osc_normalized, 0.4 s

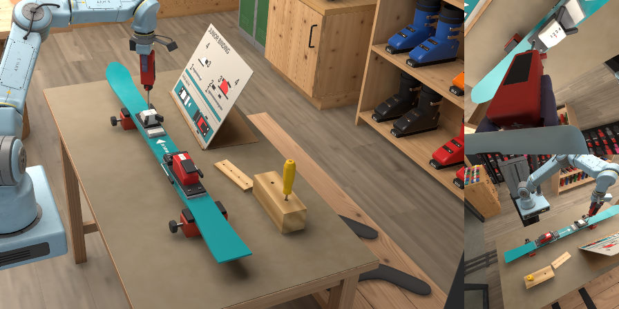R 541 352 256, 1 0 -100, -48 -88 -1, 41. Base. Camera 37 -1313 1069, 37 75 -55, 91 -41 5

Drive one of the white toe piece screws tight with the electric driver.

[-0.027, -0.003, 0.110, 0.000, 0.000, 0.000, 0.11, 0.000, 0.000, 0.000]
